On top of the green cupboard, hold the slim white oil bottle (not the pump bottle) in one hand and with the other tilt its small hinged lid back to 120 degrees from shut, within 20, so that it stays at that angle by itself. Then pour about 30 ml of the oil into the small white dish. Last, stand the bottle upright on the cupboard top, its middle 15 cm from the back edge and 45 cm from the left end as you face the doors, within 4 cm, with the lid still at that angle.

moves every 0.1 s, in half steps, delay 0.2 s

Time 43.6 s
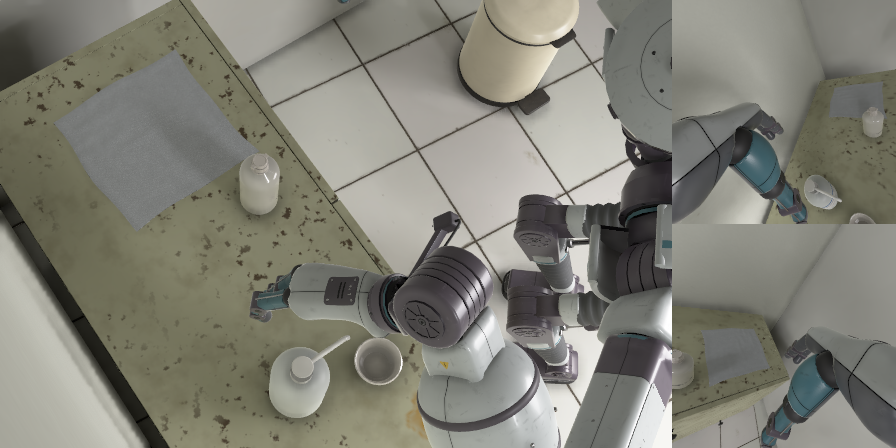C569 R515813463501600500401501516119t521486652i530630654m506630655e600803548 L523791328500600500599500483119t521514652i530370654m506370654e601810252

hold
R499504496496498499500t500503501i500497501m500496500 L499500504502500502500t500497501i500503501m500504500
R495512491490496499500t500507501i500493501m500493500 L496500512503500505500t500493501i500507501m500507500
R488526484482492497500t500510501i500490501m500490500 L492502525509502509500t500490501i500510501m500510500
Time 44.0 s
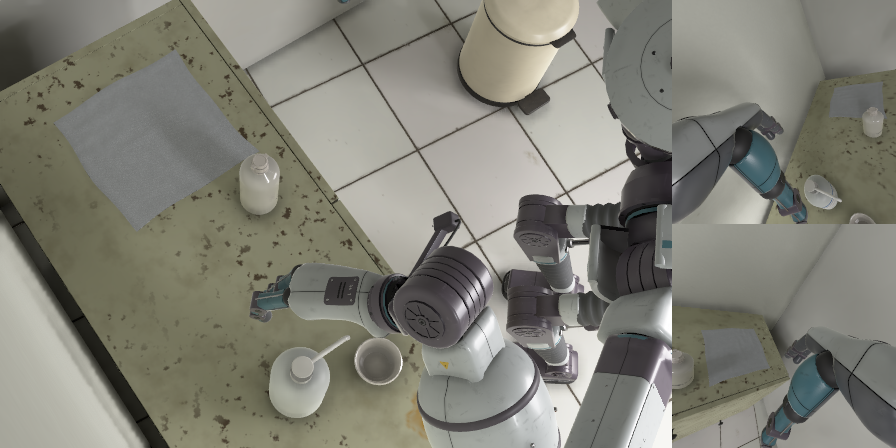C569 R515813462501600499401501516119t521487652i530629654m506629654e600804548 L523791329499600500599501483119t521513652i530371654m506371654e601810252

R481538475472488496500t500511500i500490500m500489500 L488504541512502514500t500494500i500510500m500511500
R478546469467484493500t500505500i500497500m500495500 L483504548515502518500t500495500i500503500m500505500
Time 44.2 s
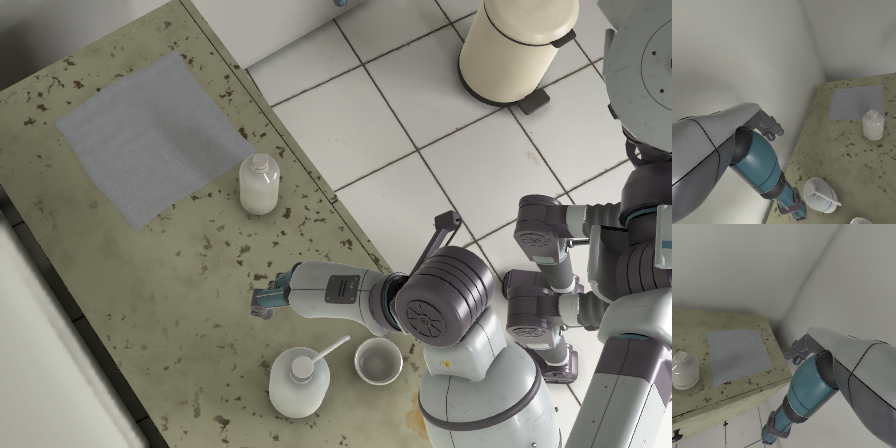C569 R514815460502600493401503513109t521494653i530622655m506623654e599807549 L522791331496600503598504482109t522507653i530378655m506377654e601810252

R477550466465484493500t500505500i500496500m500495500 L482504554519502523500m500501500
R477550464462484494500t500504500i500498500m500499500 L482504556521502523500t500492501i500503500m500502500
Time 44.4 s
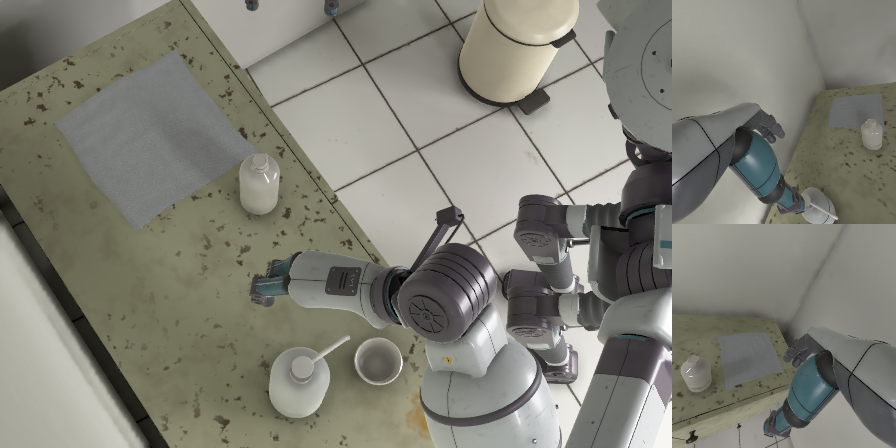C569 R512819458504599485401505509099t522499653i530617655m506618654e599810549 L521791335492599506598509482102t522504653i530383655m506382654e602811252

R479550463462484494500t500511501i500494500m500497500e501568510 L484504556521504523500t500498500i500501500m500502500
R477550464462484494500t500501500i500500499e499566506 L481504558521504523500t500498500m500501500
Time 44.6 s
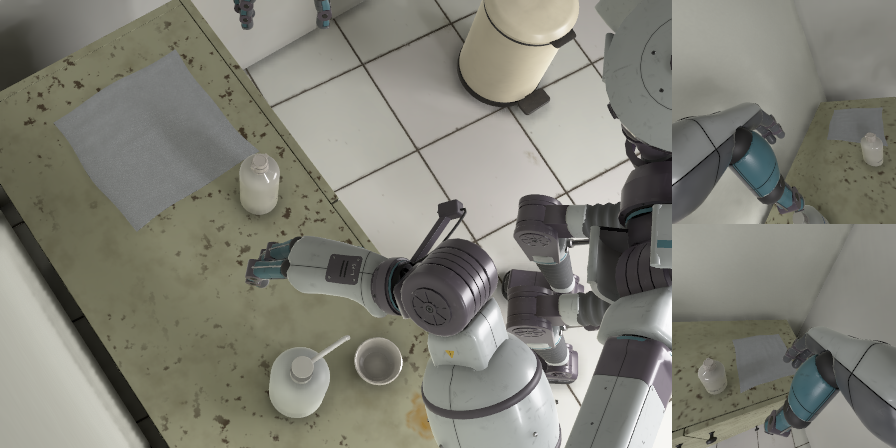C569 R510825452508595470400509500094t522501653i530616655m506616654e598820550 L518792343482597515596520482098t522501653i530382655m506382654e602813251

R477552464462484494500t500498500i500499500e499568504 L482506556521502523500t500492500i500503500m500503500
R477552464460484494500i500501500 L480508556521502523500t500501500i500501500m500501500
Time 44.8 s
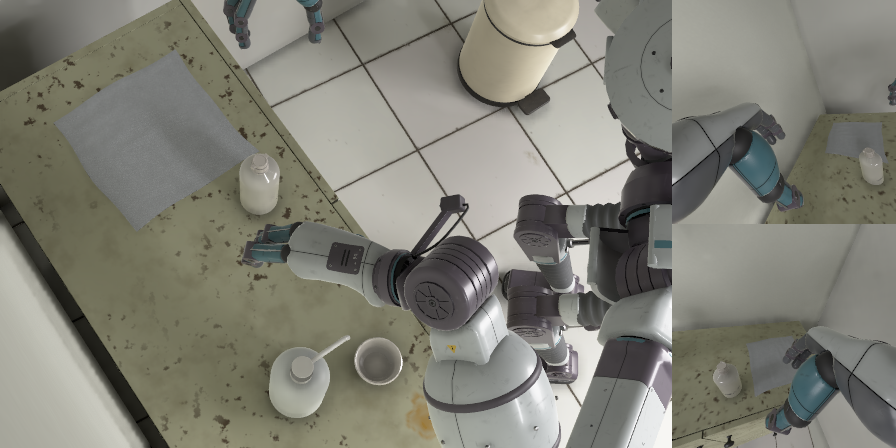C569 R508830448513590459401511493087t522506654i530613655m506615654e598826551 L516792349475594522594529483096t522499653i530383655m506384654e603815250

R477554464460484494500 L479506558521504523500
R475552464462484494500 L481506558521504523500m500499500e505514495
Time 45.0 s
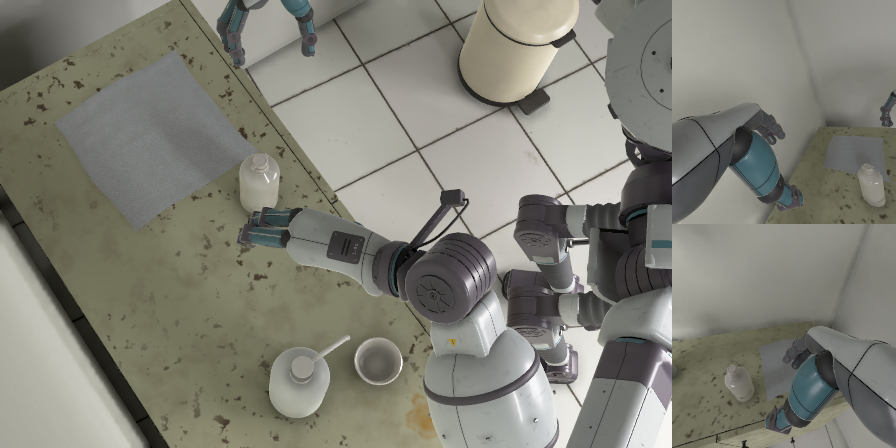C569 R505835444517584448402511485091t521503653i530614655m506614654e597833551 L514792355467590528591538485090t522495654i530385655m506385654e603817250

R475554462462484494500 L481508558523502524500e503514496
R478554460462484494500 L480508556523502526500e498514500
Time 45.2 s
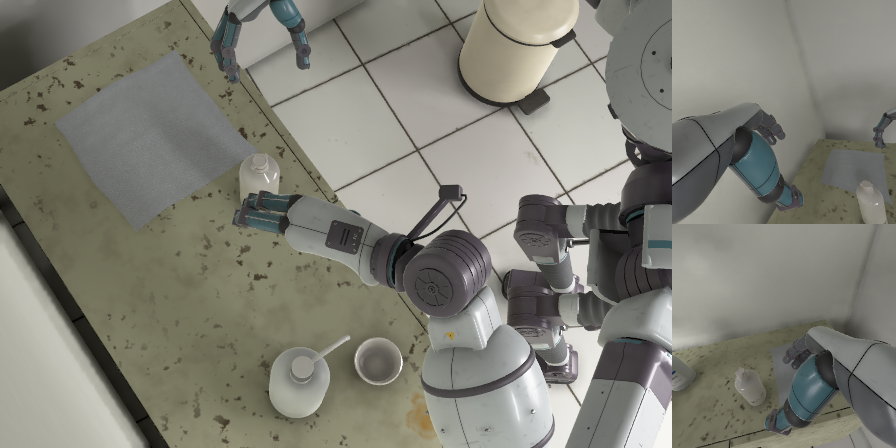C569 R503840440523576439403511478092t521502653i530614655m506614654e596842550 L511793362461585535588546486095t522499654i530384655m506385654e603818250

R477554462463484492500 L480508556521502525500
R476554460463484492500 L479508558521504523500
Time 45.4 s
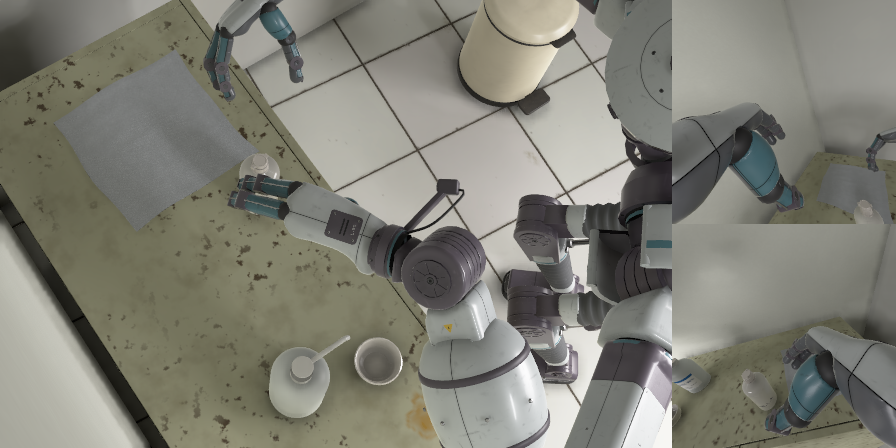C569 R501845435528567431405510471092t521502653i530614655m506614654e595850547 L509793368454578542583555490095t522500653i530384655m506384654e602819250

R476556460463484492500 L479510558521504523500
R478556460462484494500 L480508556519502521500
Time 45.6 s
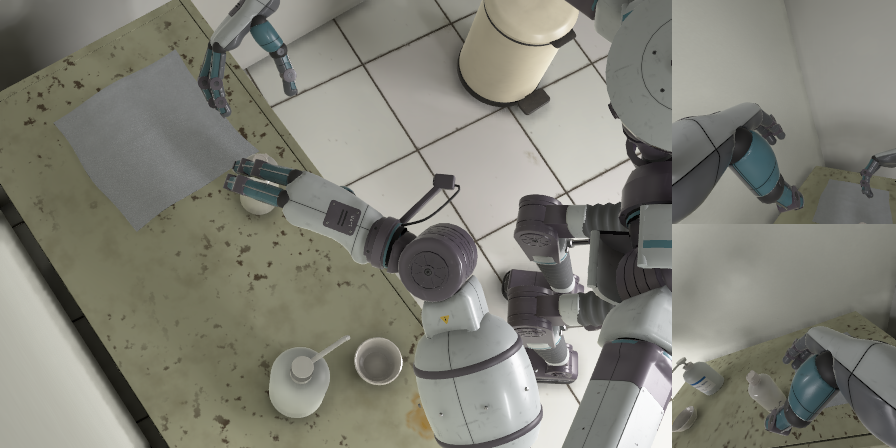C569 R499850431534556425407508464092t521502653i530614655m506614654e593859543 L507793374448571548578562493095t522500653i530384655m506384654e601821251

R477552462464484495500 L483508550517502521500
R482542469471488494500 L486506538514502516500
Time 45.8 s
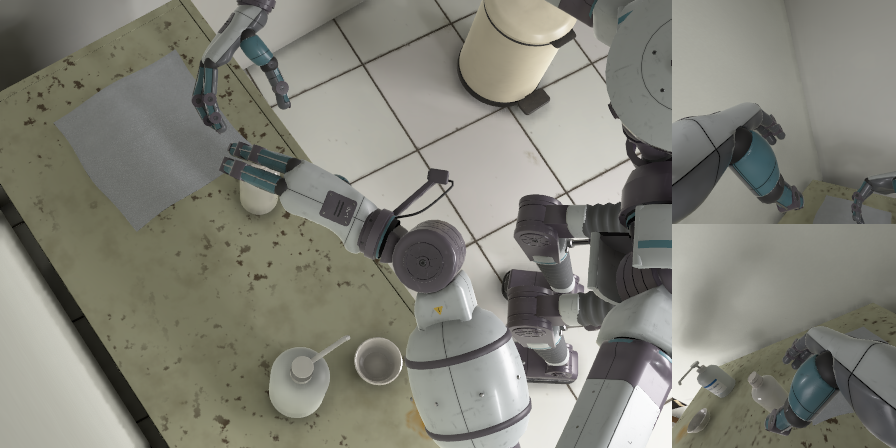C569 R497855427540545420409505458092t521502653i530614655m506614654e592868538 L505794381444564553573568497095t522500653i530384655m506384654e598823252

R487530476481492495500 L491504523508502511500
R494514487488496498500 L496500512
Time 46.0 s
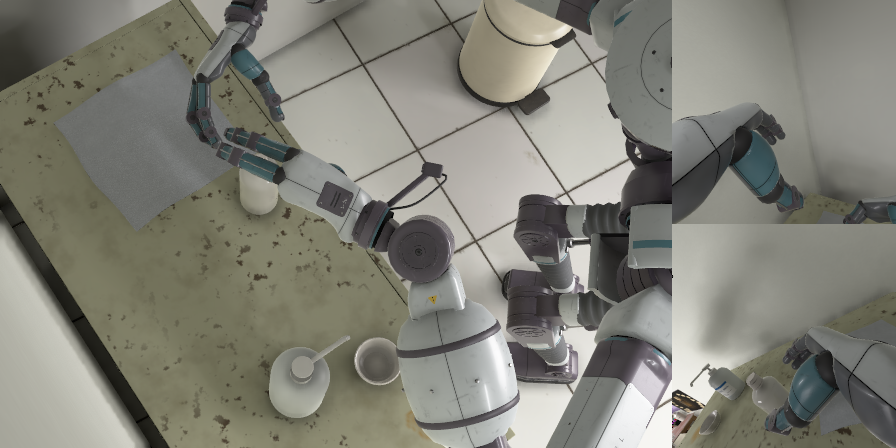C569 R495859423545535418412502453092t521502653i530614655m506614654e590876532 L503794385440557556569572499095t522500653i530384655m506384654e595825254

R499506494 L501500504504500503500
hold
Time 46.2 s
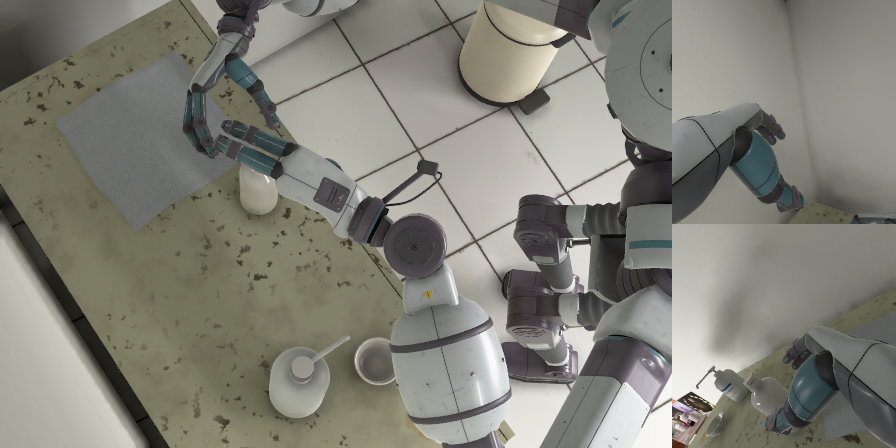C569 R494861422546531417413500451092t521502653i530614655m506614654e589879529 L502794387439555557567574500095t522500653i530384655m506384654e594826254

hold
hold
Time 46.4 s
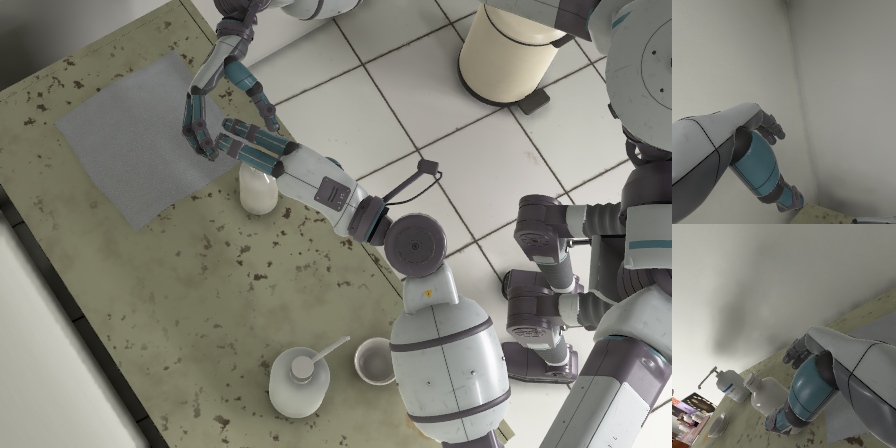C569 R494861421546531417413500451092t521502653i530614655m506614654e589880529 L503794387439554558567574501095t522500653i530384655m506384654e594826254

hold
R505504493e499496504
R511508483
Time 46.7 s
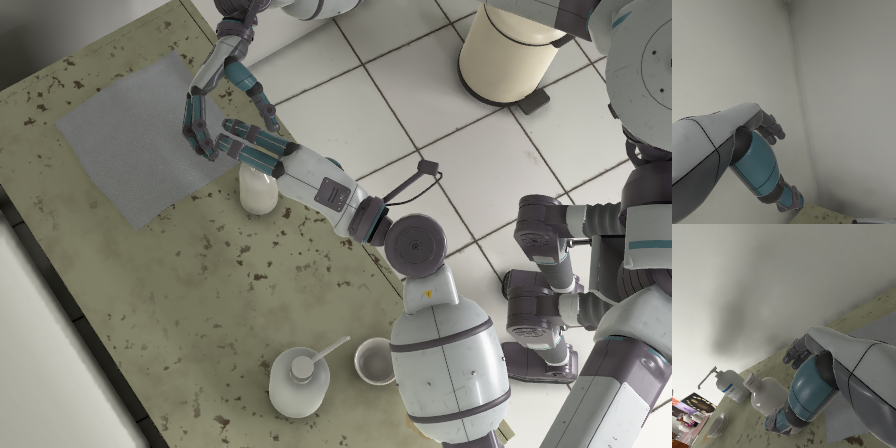C569 R494861421546531417413500451092t521502653i530614655m506614654e589880529 L503794387439554558567574501095t522500653i530384655m506384654e594826254

R517516468502498500500
R523522455
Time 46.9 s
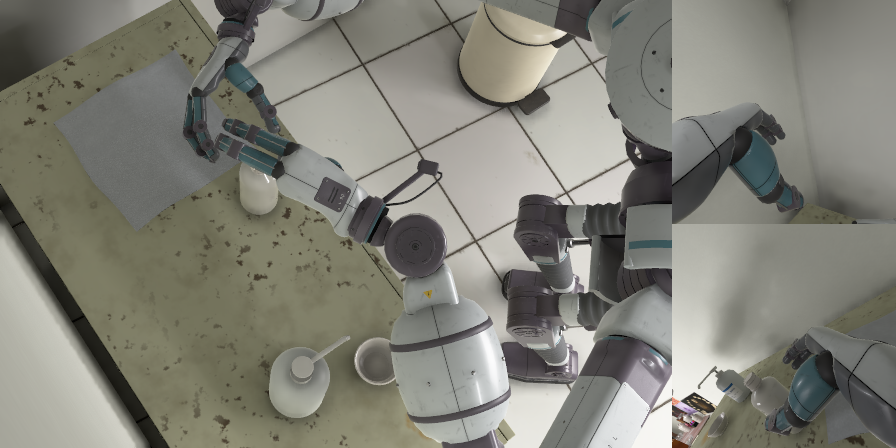C569 R495862420546531417413500451092t521502653i530614655m506614654e589879529 L503794387439554558567574501095t522500653i530384655m506384654e594826254

R528524446
R532522446
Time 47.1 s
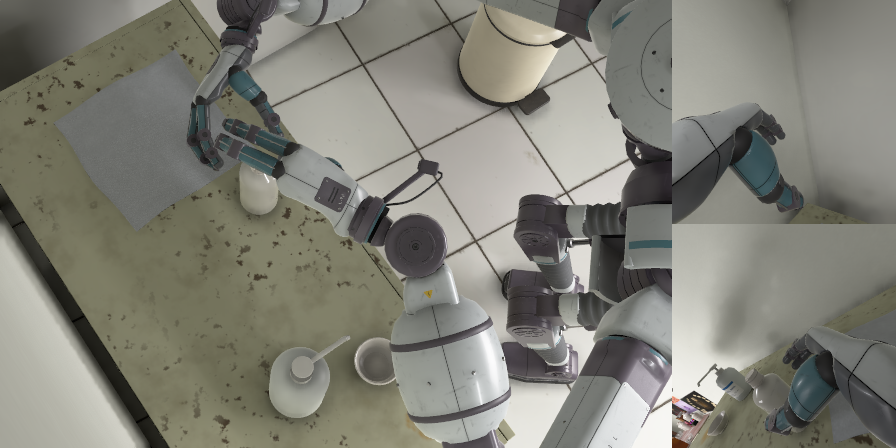C569 R497864415547532418413500450092t521502653i530614655m506614654e589881528 L503794387439554558567574501095t522500653i530384655m506384654e594826254

R530520448
R527518453e503510496
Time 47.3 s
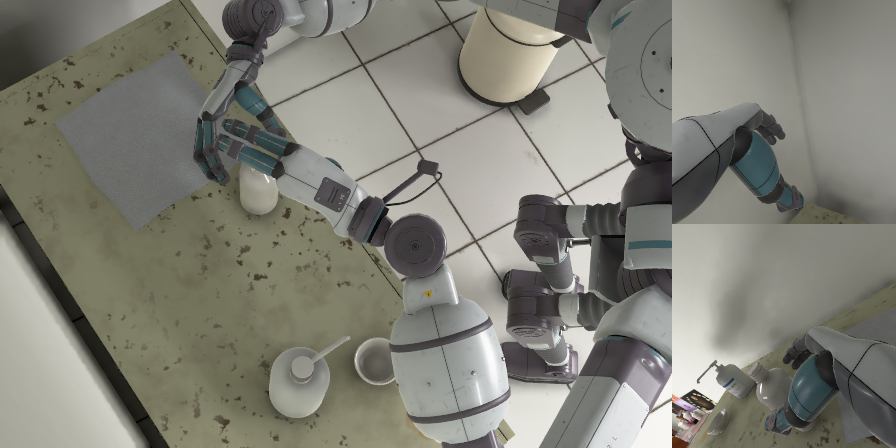C569 R501867409547531418413500451092t521502653i530614655m506614654e590883527 L502794387439554558567574501095t522500653i530384655m506384654e594826254

R522516461e502506498 Le502492498
R516512472t500501500i500499500m500498500
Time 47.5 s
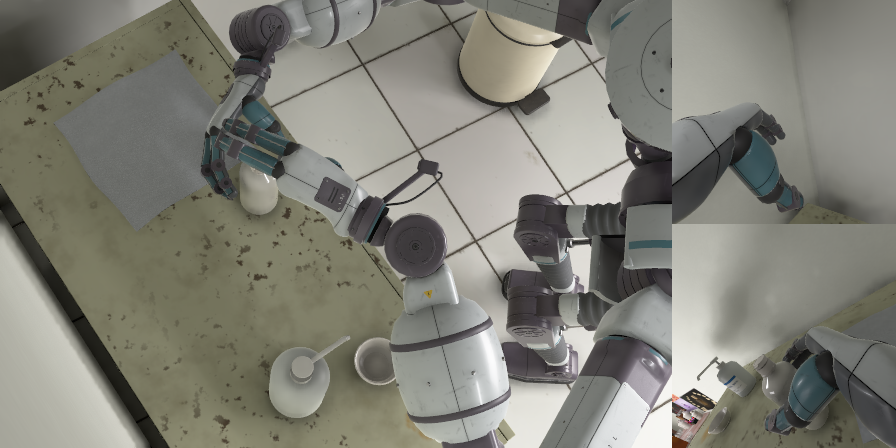C569 R503868404547532418413500451092t521502653i530614655m506614654e590884527 L503794387439554558567574501095t522500653i530384655m506384654e594826254

R511506483t500504500i500495500m500495500 L500498500
R505504491m500495500
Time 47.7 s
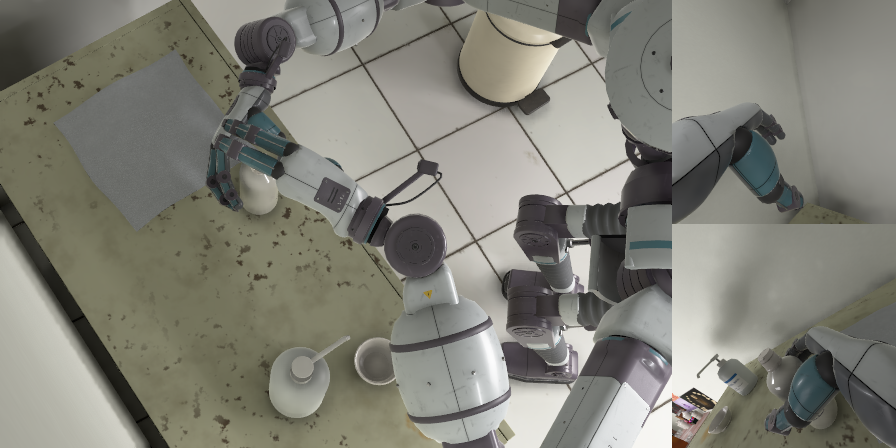C569 R505870401547531418413500451092t521502653i530614655m506614654e590885526 L503794387439554558567574501095t522500653i530384655m506384654e594825254

Rt500504500i500495500m500495500
Rt500504500i500496500m500496500
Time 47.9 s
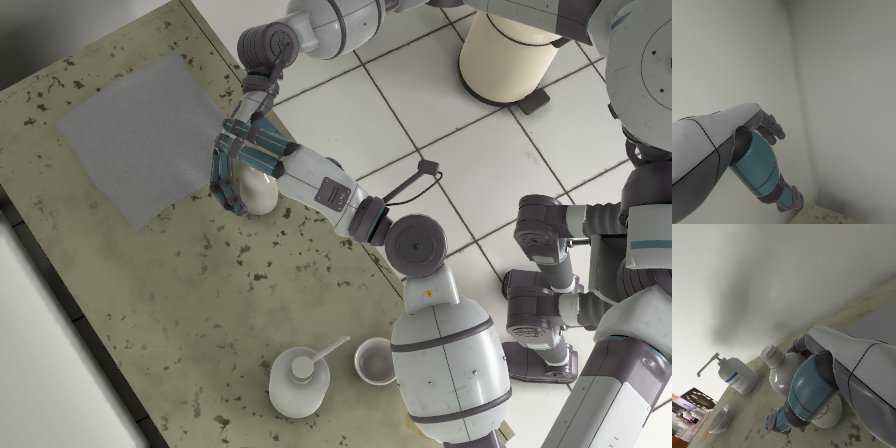C569 R506870400547531417413500451085t522505653i530610655m506610654e590885526 L503794387439554558567574501095t522500653i530384655m506384654e594825254

Rt500504500i500495500m500495500
Rt500504500i500495500m500495500
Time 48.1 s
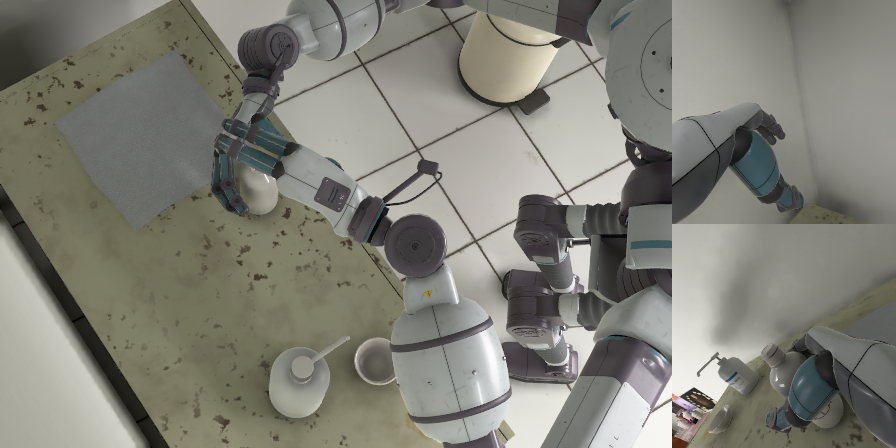C569 R506870400547531417413500451081t522507653i530608655m506608654e590885526 L502794387439554558567574501095t522500653i530384655m506384654e594825254

Rt500504500i500495500m500495500
Rt500504500i500495500m500495500
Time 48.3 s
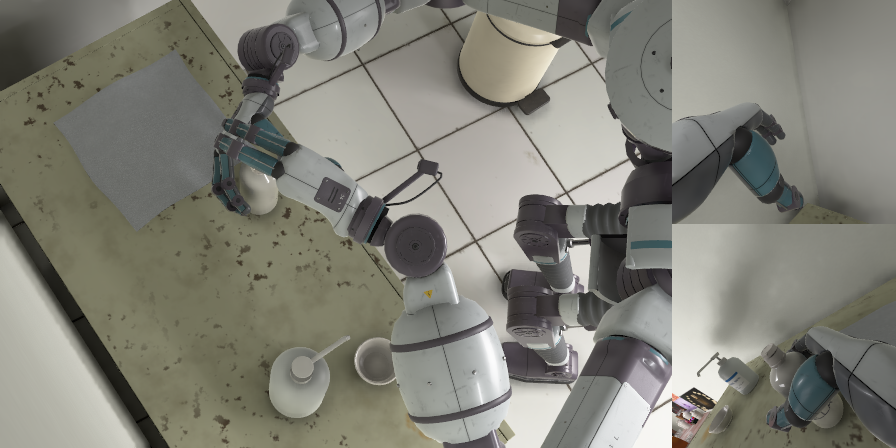C569 R506870400547531417413500451075t522509653i530605655m506605655e590885526 L503794387439554558567574501095t522500653i530384655m506384654e594825254

Rt500504500i500495500m500495500
Rt500504500i500495500m500495500
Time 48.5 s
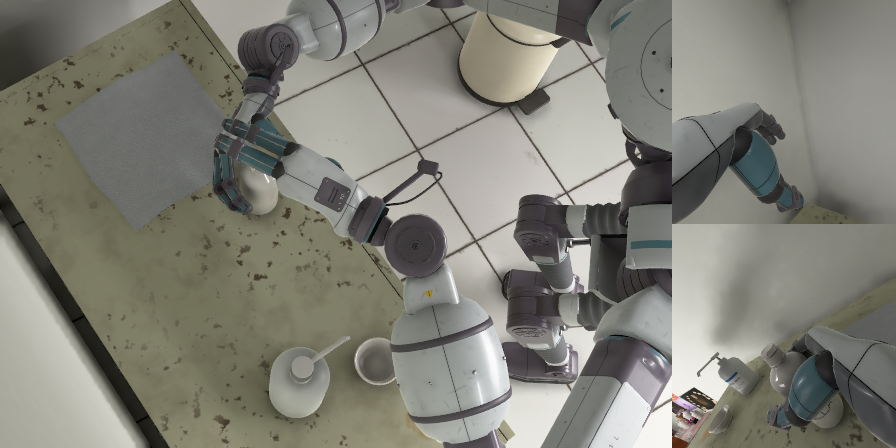C569 R506870400547531417413500451070t522511653i530602655m506602655e590885526 L502794387439554558567574501095t522500653i530384655m506384654e594825254

Rt500504500i500495500m500495500
Rt500504500i500495500m500495500
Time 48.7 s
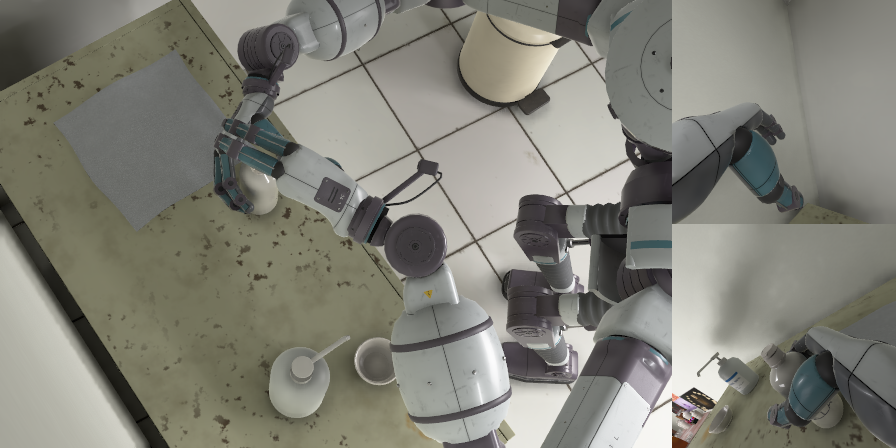C569 R506870400547531417413500451064t522514653i530598655m506599655e590885526 L502794387439554558567574501095t522500653i530384655m506384654e594825254

Rt500504500i500495500m500495500
Rt500504500i500495500m500495500
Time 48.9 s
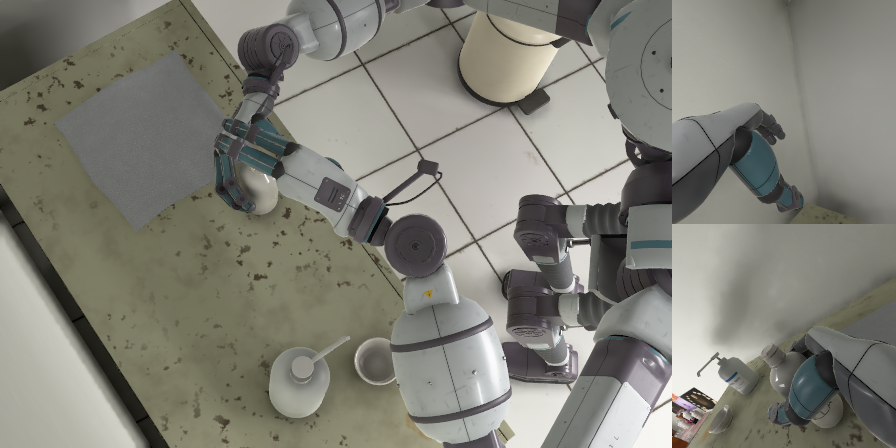C569 R506870400547531417413500451059t522516653i530595655m506595655e590885526 L502794387439554558567574501095t522500653i530384655m506384654e594825254

Rt500504500i500495500m500495500
Rt500505500i500495500m500495500
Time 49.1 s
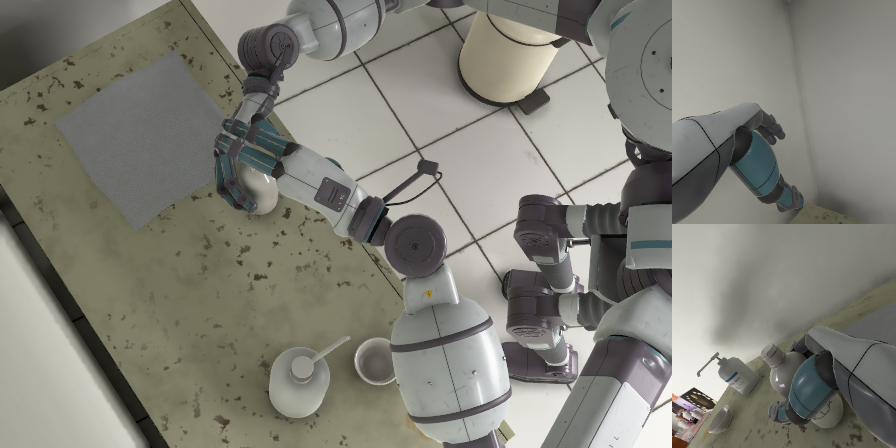C569 R506870400547531417413500451053t522518653i530592655m506592655e590885526 L502794387439554558567574501095t522500653i530384655m506384654e594825254

Rt500505500i500495500m500495500
Rt500505500i500495500m500495500
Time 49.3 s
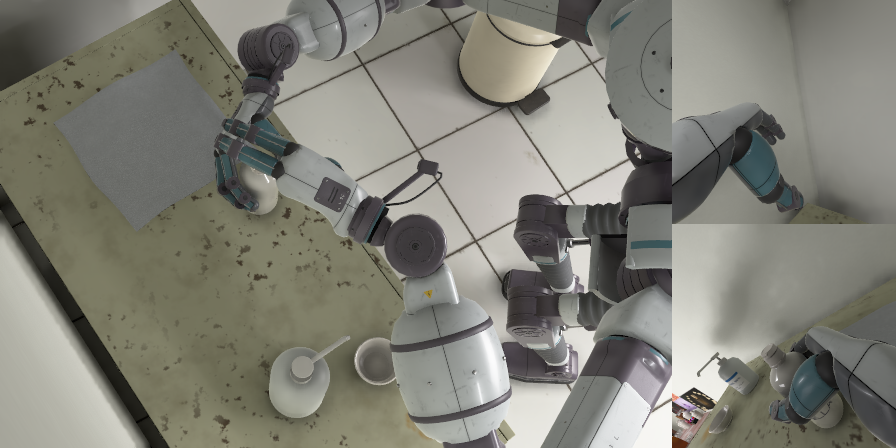C569 R506870400547531417413500451048t522521653i530589655m506589655e590885526 L502794387439554558567574501095t522500653i530384655m506384654e594825254

Rt500505500i500495500m500495500
Rt500505500i501500500m500495500
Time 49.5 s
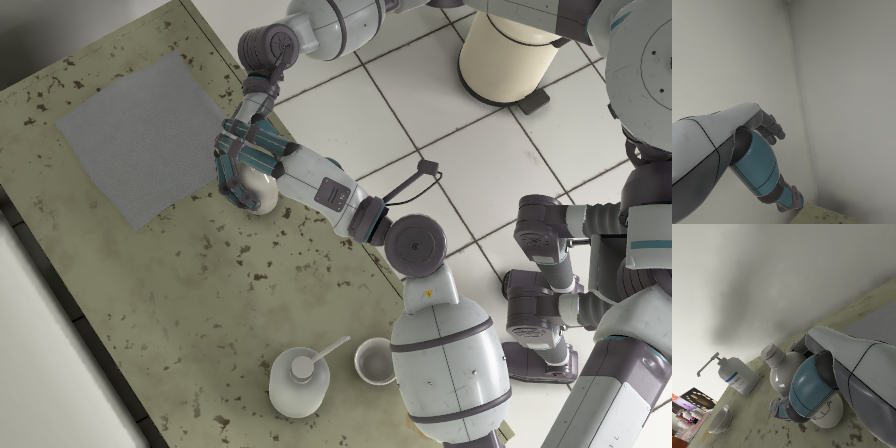C569 R506870400547531417413500451042t522524653i530586655m506586655e590885526 L502794387439554558567574501095t522500653i530384655m506384654e594825254

Rt499500500i500501500m500495500
Rt500506499i500495499m500498499
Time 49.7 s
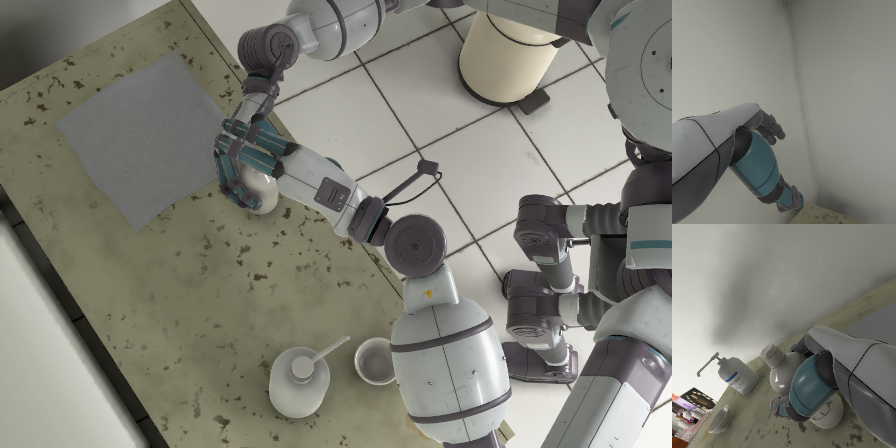C569 R506870400547531418413500451038t522526654i530585655m506584655e590885526 L502794387439554558567574501095t522500653i530384655m506384654e594825254

Rt501518496i499486497m500495498
Rt503529492i500480494m500492496
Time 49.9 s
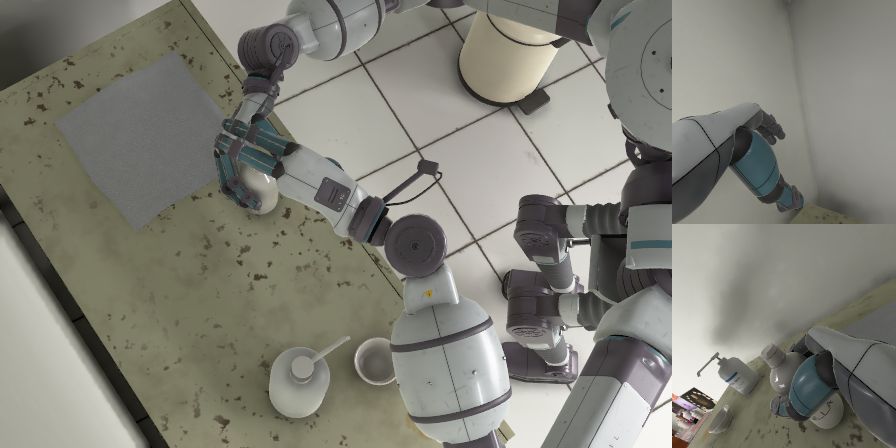C569 R506870400547531417413500451038t521526653i530585655m506582655e590885526 L503794387439554558567574501095t522500653i530384655m506384654e594825254

Rt503530491i500481494m500490496
hold
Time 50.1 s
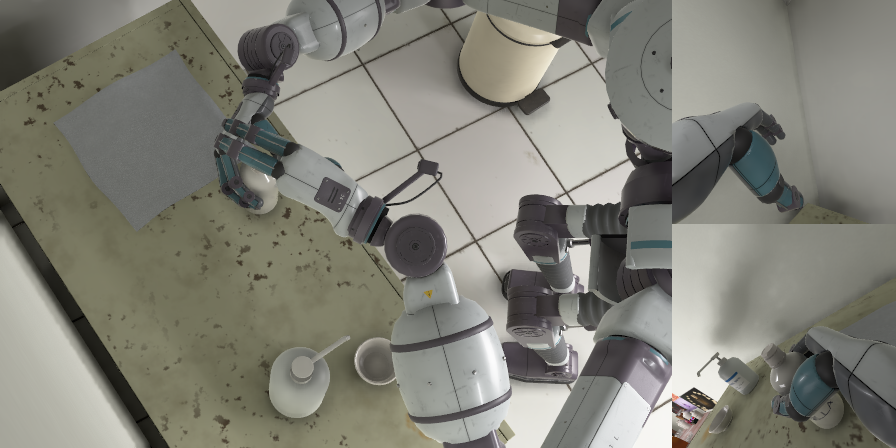C569 R506870400547531417413500451030t522530652i530581653m506581654e590885526 L502794387439554558567574501095t522500653i530384655m506384654e594825254

Rt502526493m500490496
Rt502525494
